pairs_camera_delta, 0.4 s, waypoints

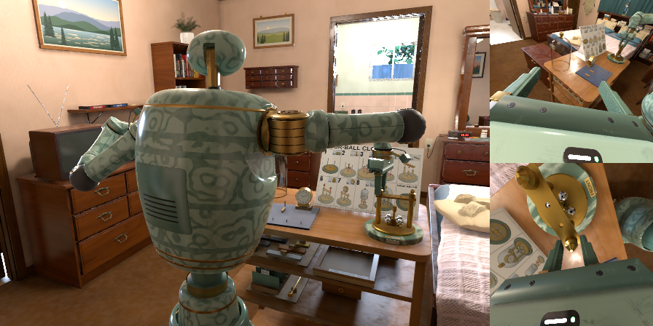R 487 99 1190, 2 97 23, -66 19 -72, 32. L -333 -107 1397, 93 16 33, 27 32 -91, 110. Base. Camera 537, -2 -97 -23

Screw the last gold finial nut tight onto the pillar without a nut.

R: position x=+0 y=+0 z=+0 rotation rx=-1.3 ry=-51.3 rz=-11.9 | L: position x=+0 y=+0 z=+0 | base forward=+0 left=+0 turn_left=+0.0
